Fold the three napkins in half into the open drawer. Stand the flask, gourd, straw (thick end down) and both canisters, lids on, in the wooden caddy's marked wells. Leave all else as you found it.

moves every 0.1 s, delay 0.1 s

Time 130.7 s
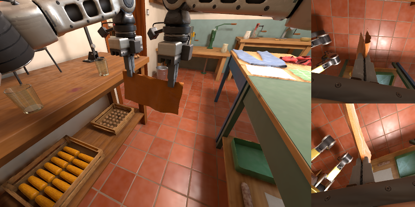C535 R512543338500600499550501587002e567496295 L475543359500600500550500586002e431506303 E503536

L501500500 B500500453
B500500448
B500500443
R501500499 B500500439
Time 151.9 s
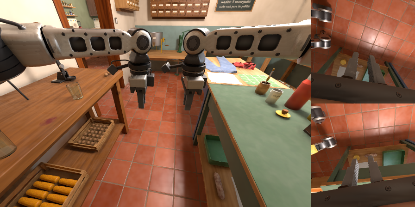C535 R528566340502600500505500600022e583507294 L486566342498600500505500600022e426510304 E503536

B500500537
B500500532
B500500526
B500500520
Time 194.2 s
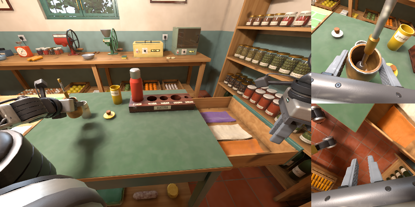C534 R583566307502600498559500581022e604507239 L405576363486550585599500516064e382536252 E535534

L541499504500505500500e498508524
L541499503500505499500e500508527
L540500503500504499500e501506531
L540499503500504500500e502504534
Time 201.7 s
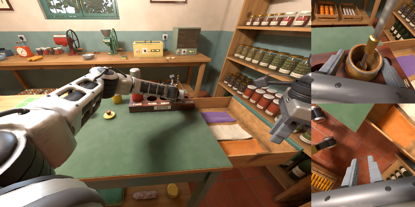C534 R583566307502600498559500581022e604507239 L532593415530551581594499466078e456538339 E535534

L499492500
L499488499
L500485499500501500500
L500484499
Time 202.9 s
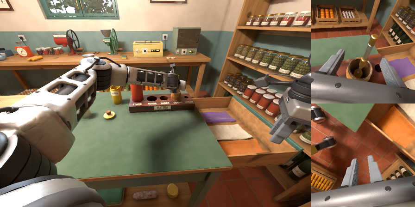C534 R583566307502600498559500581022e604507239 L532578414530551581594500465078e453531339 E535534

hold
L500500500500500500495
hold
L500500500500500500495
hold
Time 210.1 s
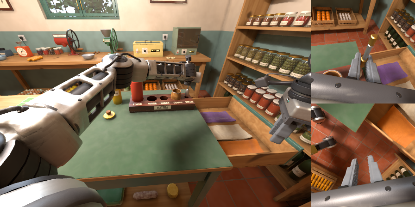C534 R583566307502600498559500581022e604507239 L549569416530551581594500465012e470529337 E535534

L499505500
L500505500
L500505500
L500506500
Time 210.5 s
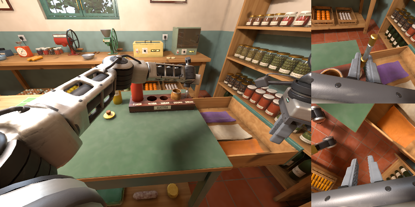C534 R583566307502600498559500581022e604507239 L549571416530551581594500465012e470530337 E535534

L500506500
L500506500
L500505500
L500505500
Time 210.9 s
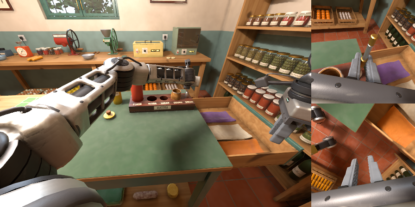C534 R583566307502600498559500581022e604507239 L549574416530551581594500465012e471531337 E535534

L501505500
L500506500e503500500
L500506500
L500505500
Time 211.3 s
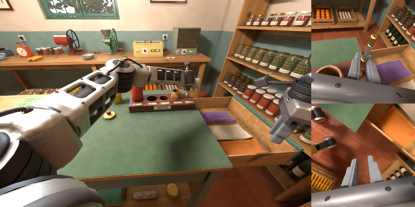C534 R583566307502600498559500581022e604507239 L549576416530551581594500465012e471532337 E535534

L500506500
L500506500
L500506500
L500505500
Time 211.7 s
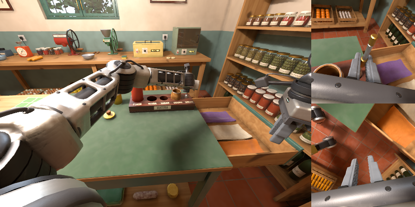C534 R583566307502600498559500581022e604507239 L549579416530551581594500465012e472533337 E535534

L500505500
L500506500
L500501500
hold
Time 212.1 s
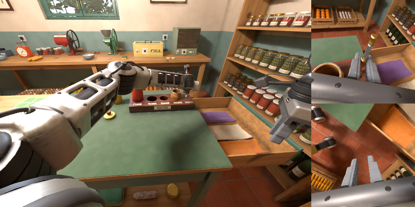C534 R583566307502600499559500581022e604507239 L549579416530550581594500465012e472534337 E535534

hold
hold
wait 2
L500501500500500500522
hold
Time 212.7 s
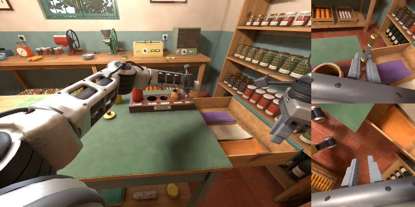C534 R583566307502600498559500581022e604507239 L549579416530551581594500465013e472534337 E535534

hold
hold
hold
hold
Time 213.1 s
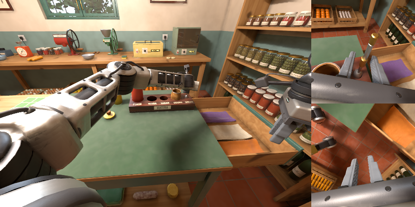C534 R583566307502600498559500581022e604507239 L549580416530551581594500465034e472534337 E535534

L499499499
L498498494
L495497488
L492496481
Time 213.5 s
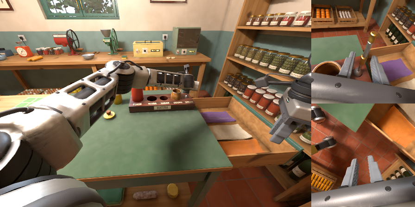C534 R583566307502600498559500581022e604507239 L549579414530551581594500465034e471533337 E535534

L488495475
L481494471500499500500
L475494471499498500500
L482496482499498500500
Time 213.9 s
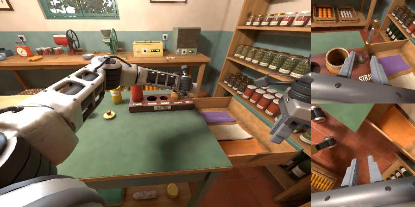C534 R583566307502600498559500581022e604507239 L542577403530551581594500466034e461530339 E535534

L494498494
L500501499
hold
L497500499500499500532
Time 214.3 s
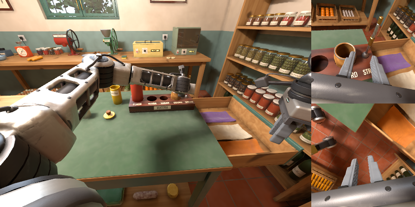C534 R583566307502600498559500581022e604507239 L539576400529551581594500467034e455529339 E535534

L483499491499497501500
L467497483498495501500
L459495480498494500500e468493497
L458495480498493500500e467492495
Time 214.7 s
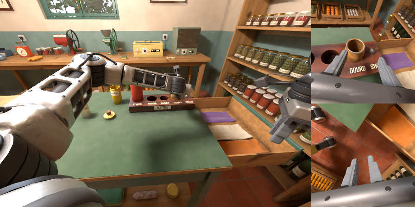C534 R583566307502600498559500581022e604507239 L529575395524553582596500472066e449528339 E535534

L458496480498493501500
L457497480498493501500
L457497480498493501500
L457497481498493501500
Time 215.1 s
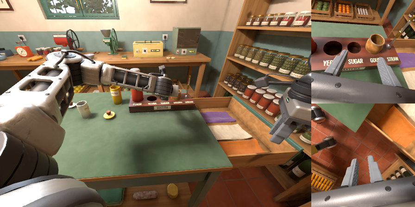C534 R583566307502600498559500581022e604507239 L511573386516555582598500482066e435526336 E535534

L456498484498494501500
L455500487499494500500
L454502489499494500500
L454503491499494500500
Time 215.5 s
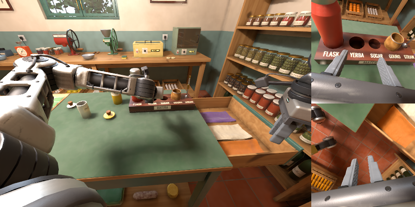C534 R583566307502600498559500581022e604507239 L492573379508556582600500491066e419528330 E535534

L454503492499494500500
L454503492499494500500
L455502492499494501500
L455502492499494501500
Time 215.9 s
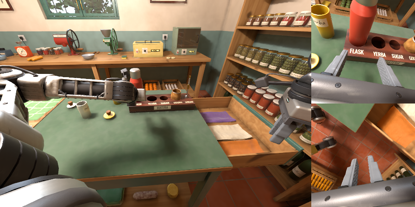C534 R583566307502600498559500581022e604507239 L472574375501558582600500499066e403532318 E535534

L455503491499494500500
L454503491499495500500
L454503491499495500500e477517456
L454503492499494500500
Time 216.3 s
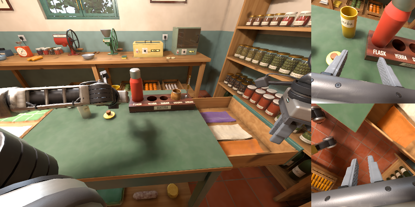C534 R583566307502600498559500581022e604507239 L453575371494559581600500507066e391537302 E535534

L455504492499494500500
L454504493498494500500
L454505495499494500500e491507460
L454506496499494500500e494506463
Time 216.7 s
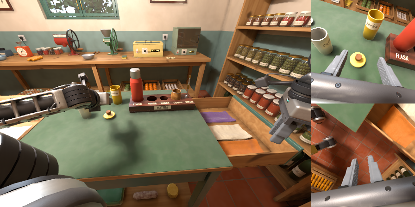C534 R583566307502600498559500581022e604507239 L433577368487561579599500516066e383543282 E535534

L454506497499494500500e496507465
L455506497500494500500
L461506498500495500500
L468505498499496500500
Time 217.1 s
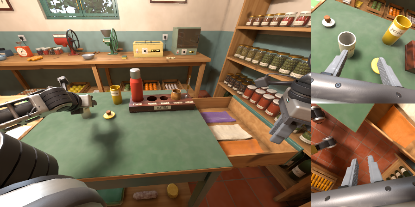C534 R583566307502600498559500581022e604507239 L413580366481561577597500525066e382545267 E535534

L476503498499497500500e500501487
L482502499500497500500
L491501500
hold
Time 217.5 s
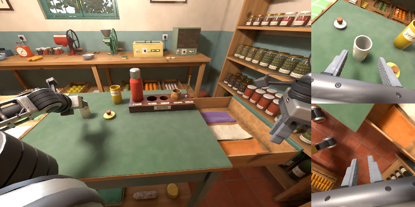C534 R583566307502600498559500581022e604507239 L404581366477562575596500529066e382545261 E535534

hold
L499503503
L498506507
L497509511
L497510513
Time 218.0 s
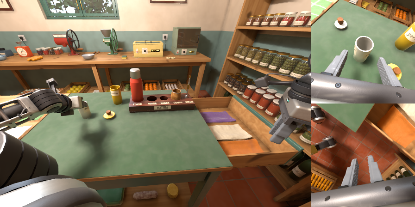C534 R583566307502600498559500581022e604507239 L403582367477562575596500529066e382545262 E535534

L496512514
L496512515
L496512515e501503513
L496512515e501503512
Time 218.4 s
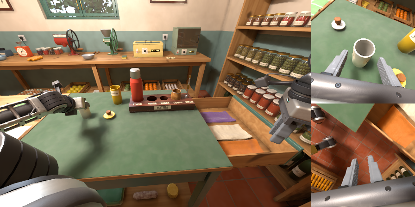C534 R583566307502600498559500581022e604507239 L401587373477562575596500529066e382545268 E535534

L496512515e502503514
L496512514
L497509511
L498507508500501500500
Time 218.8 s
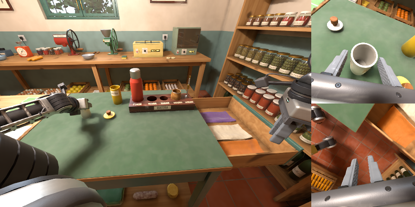C534 R583566307502600498559500581022e604507239 L399592380477562575596500529066e382546274 E535534

hold
L499501501
hold
hold
L500500500500500500495
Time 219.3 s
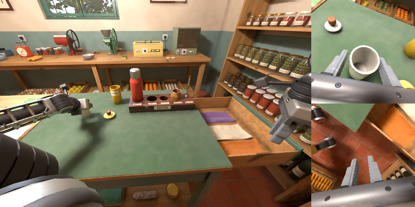C534 R583566307502600498559500581022e604507239 L399594382478562576596500528066e382546276 E535534

hold
L500500500500500500495
hold
L500500500500500500495
